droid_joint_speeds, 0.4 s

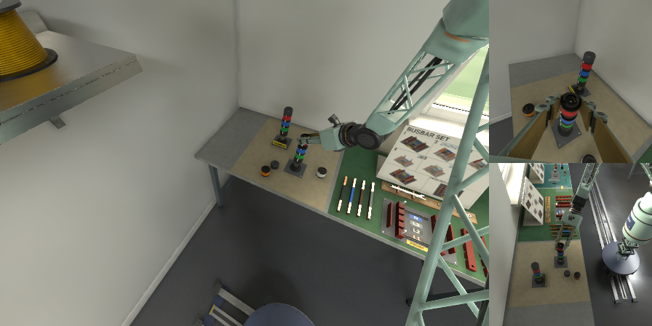R joints -10 44 122 -59 -39 16, 794 317 237, 40 61 -68, 84 -54 0, 48. Torso joints 230. Camera 48 247 873, 56 31 -77, 48 -87 0

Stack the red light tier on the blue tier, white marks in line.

[0.00, 0.07, -0.01, 0.06, -0.03, -0.08, 0.78, 0.000]
